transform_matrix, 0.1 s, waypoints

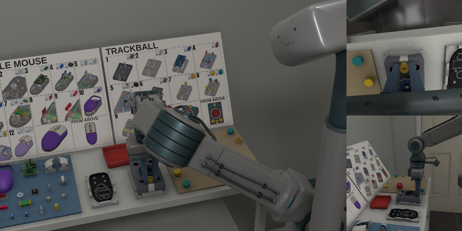R 511 146 880, 0 0 -100, 35 94 0, 16. Camera -543 784 1857, 70 -47 -54, -57 -82 -2
matrix: -0.936 0.351 -0.004 0.511 0.351 0.936 0.003 0.146 0.005 0.002 -1.000 0.880; gripper: 0.016

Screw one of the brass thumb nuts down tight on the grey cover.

matrix: -0.937 0.349 -0.003 0.511 0.349 0.937 0.003 0.146 0.004 0.002 -1.000 0.880; gripper: 0.023
